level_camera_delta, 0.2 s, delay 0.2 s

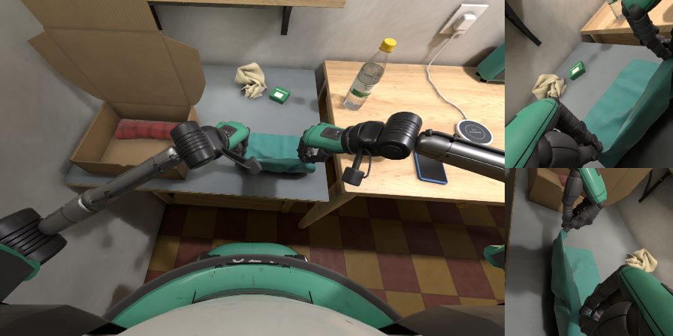R 146 449 258, -5 100 4, -76 -7 64, 0, tips 15 43 121, 18 55 126, 5 41 122, -13 47 121, -28 49 109. L -34 452 278, 3 100 7, -44 7 -90, 0, tips 13 -43 125, 23 -47 125, 5 -51 126, -13 -47 122, -28 -49 110. Base. Head 0 55. Camera 543, 0 89 46, 100 0 0

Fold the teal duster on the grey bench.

R501491527500500500501t503518491i501483493m500499499r500500500l500500500 L500490527500500500500t505470486i496514493m500509495r500499500l500500500
